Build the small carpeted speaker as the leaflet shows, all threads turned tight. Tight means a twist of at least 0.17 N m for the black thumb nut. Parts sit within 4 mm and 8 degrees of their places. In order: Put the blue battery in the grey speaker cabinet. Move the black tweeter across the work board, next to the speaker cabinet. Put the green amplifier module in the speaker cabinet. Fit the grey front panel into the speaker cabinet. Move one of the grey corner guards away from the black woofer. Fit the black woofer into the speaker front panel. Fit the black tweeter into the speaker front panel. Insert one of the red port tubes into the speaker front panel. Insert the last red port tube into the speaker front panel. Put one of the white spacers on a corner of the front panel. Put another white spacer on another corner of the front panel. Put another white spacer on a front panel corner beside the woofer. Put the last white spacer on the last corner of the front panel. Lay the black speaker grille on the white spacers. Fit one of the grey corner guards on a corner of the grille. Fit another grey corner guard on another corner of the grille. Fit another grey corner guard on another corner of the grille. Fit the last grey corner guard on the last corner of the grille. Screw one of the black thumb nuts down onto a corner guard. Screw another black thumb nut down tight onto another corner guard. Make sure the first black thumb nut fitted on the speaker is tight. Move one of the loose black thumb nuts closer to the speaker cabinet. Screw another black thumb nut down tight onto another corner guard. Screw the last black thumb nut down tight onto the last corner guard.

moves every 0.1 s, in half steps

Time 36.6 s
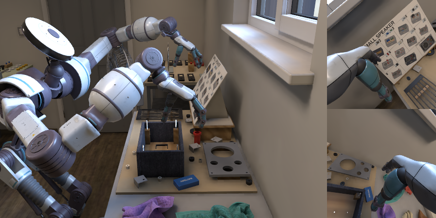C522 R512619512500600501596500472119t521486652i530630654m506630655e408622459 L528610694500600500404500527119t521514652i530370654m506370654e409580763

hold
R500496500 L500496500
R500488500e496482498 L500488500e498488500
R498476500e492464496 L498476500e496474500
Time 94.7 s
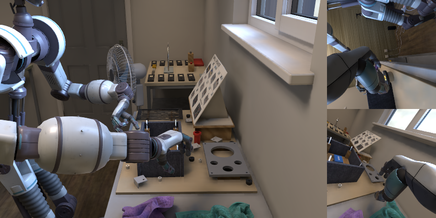C522 R507641478532588534560453565062t521517653i534599654m509600655e377574398 L449672607559553440571500570046t522488653i521397655m509446593e338646702

hold
hold
hold
hold
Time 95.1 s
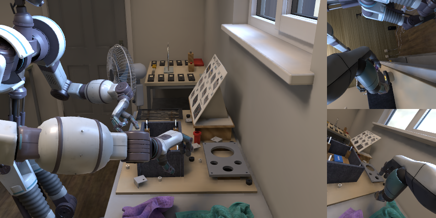C522 R507641478532588534560453565062t521517653i534599654m509600655e377574398 L449672608559553440572500570046t522488653i521397655m509446593e337646702

L517488504496488509500
L537476507491472520500
L549470510485458527500
L549470510480450530500
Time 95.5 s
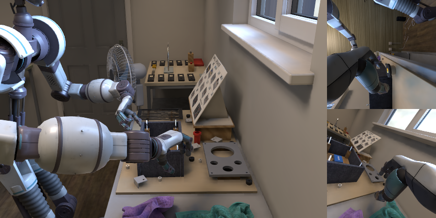C522 R507641478532588534560453565062t521517653i534599654m509600655e377574398 L457668610563559449553515583046t522488653i521397655m509446593e338648701

L547472512476446531500
L543472511472444530500e473516477
L541474508470442528500e466520471
L539474508469442525500
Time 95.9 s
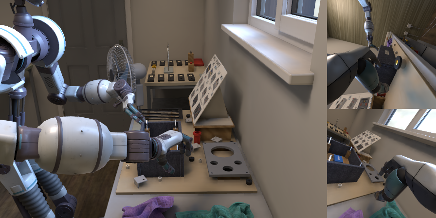C522 R507641478532588534560453565062t521517653i534599654m509600655e377574398 L467662612567565464510540591046t522488653i521397655m509446593e334651696

L541474508466444520500
L541474510465444518500
L541474510463442516500
L543474511462442511500e466572370
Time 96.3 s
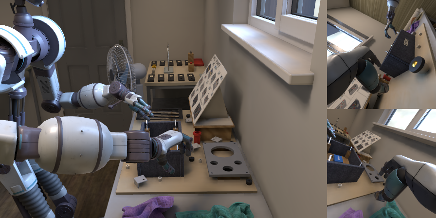C522 R507641478532588534560453565062t521517653i534599654m509600655e377574398 L476657615570567475469560573046t522488653i521397655m509446593e328659684

L545472511461444507500e477574352
L547472510464448505500e492562360
L545474511470458503500e507546382
L537478509479468501500e513538390
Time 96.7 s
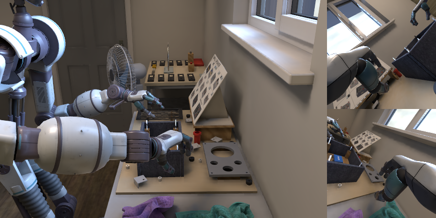C522 R507641478532588534560453565062t521517653i534599654m509600655e377574398 L485652618574565482447573543046t522488653i521397655m509446593e326672657

L521488505490482500500
L508494502498492500500
hold
hold
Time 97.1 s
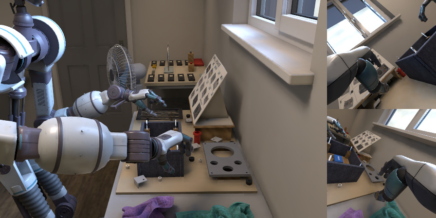C522 R507641478532588534560453565062t521517653i534599654m509600655e377574398 L487651618575564485444574538046t522488653i521397655m509446593e328675647

Le496498507
Le497488547
Le500474584
Le502468599
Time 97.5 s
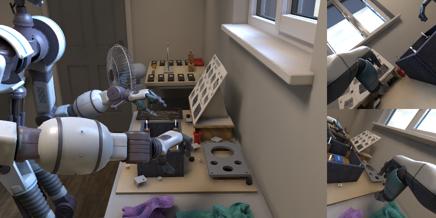C522 R507641478532588534560453565062t521517653i534599654m509600655e377574398 L487651618575564485444574538046t522488653i521397655m509446593e328672656

L500500500e505464594
Le507464586
L499498498e509464579
Le511466573
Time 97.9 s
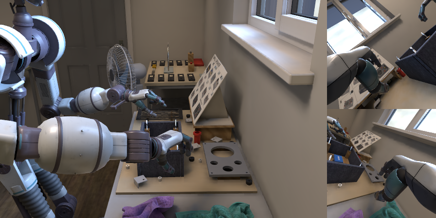C522 R507641478532588534560453565062t521517653i534599654m509600655e377574398 L487651618575565485444574538046t522488653i521397655m509446593e329665674

Le513466565
Le514466559
Le515466555
L500502500e516466553
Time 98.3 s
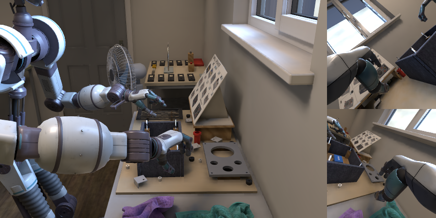C522 R507641478532588534560453565062t521517653i534599654m509600655e377574398 L487651618575564486444574538046t522488653i521397655m509446593e332658686

Le518466552
Le519466548
Le519466546
L499500498498502500500e519464546
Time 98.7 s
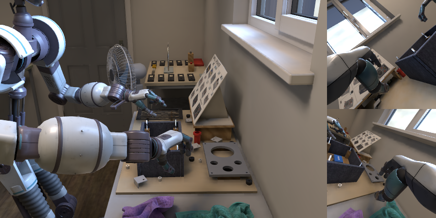C522 R507641478532588534560453565062t521517653i534599654m509600655e377574398 L487651618575564486444574538046t522488653i521397655m509446593e336651696

Le522462545
Le524460545
Le526458544
Le528456544
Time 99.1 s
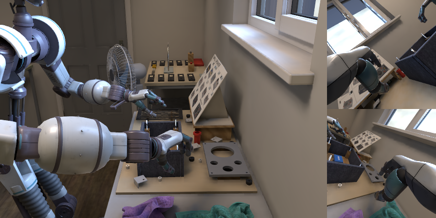C522 R507641478532588534560453565062t521517653i534599654m509600655e377574398 L487651618575564485444574537046t522488653i521397655m509446593e341643706

Le532454545
Le536450544
Le538446545
L500498498e543440544
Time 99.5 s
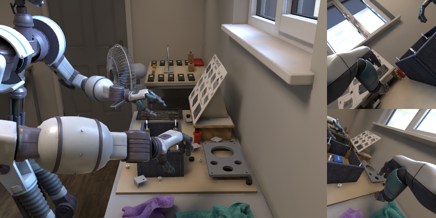C522 R507641478532588534560453565062t521517653i534599654m509600655e377574398 L487651618575564485444574537046t522488653i521397655m509446593e348633715

Le545438542
Le548436539
Le547438534
L500500500
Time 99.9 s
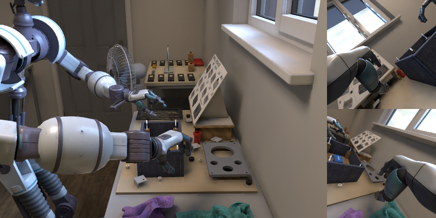C522 R507641478532588534560453565062t521517653i534599654m509600655e377574398 L487650618576564485445574537046t522488653i521397655m509446593e358620723

hold
hold
hold
hold
Lt501499501i500498500
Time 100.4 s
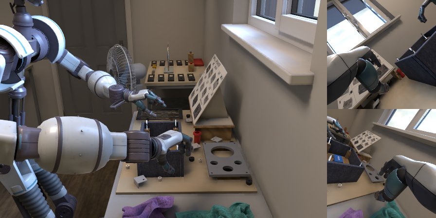C522 R507641478532588534560453565062t521517653i534599654m509600655e377574398 L487651618575564485444574537046t522488653i521397655m509446593e359619724

Lt526485501i501483498m499499512
Lt558457490i505463492m498478546
Lt565430468i508439473m497420559
Lt538415448i514445468m498379527
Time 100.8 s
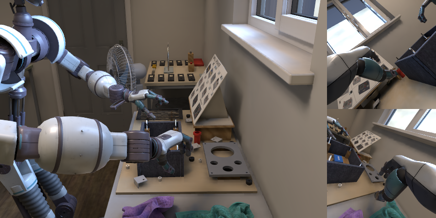C522 R507641478532588534560453565062t521517653i534599654m509600655e377574398 L487651618575564485444574537040t579449644i526357646m506421643e359619724

Lt491421446i511468477m500390484
Lt481452466i507488489
Lt489482485i503496495
Lt493495498m500495494
